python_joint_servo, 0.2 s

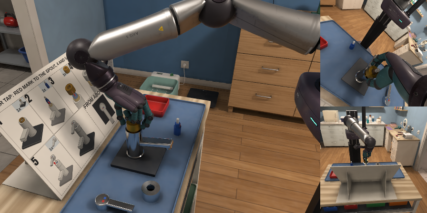R joints 14 79 51 41 141 -109 23, 605 12 138, 1 -1 -100, -100 7 -1, 45, tips 15 17 124, 24 77 126, 7 77 125, -10 40 66, -21 39 60. Torso joints 817. Base. Camera 478 631 614, 7 -83 -56, -100 -8 0
arm.servo_j([0.245, 1.377, 0.886, 0.721, 2.461, -1.896, 0.394])
arm.gripper.move(0.045)
arm.move_thumb(0.015, 0.017, 0.124)
arm.move_index(0.024, 0.077, 0.126)
arm.move_middle(0.007, 0.077, 0.125)
arm.move_ring(-0.010, 0.040, 0.066)
arm.move_little(-0.021, 0.039, 0.060)
torso.move(0.817)
base.move(0.000, 0.000, 0.000)

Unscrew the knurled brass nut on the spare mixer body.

arm.servo_j([0.432, 1.370, 0.983, 0.848, 2.658, -1.658, 0.956])
arm.move_index(0.024, 0.078, 0.126)
arm.move_ring(-0.010, 0.040, 0.065)
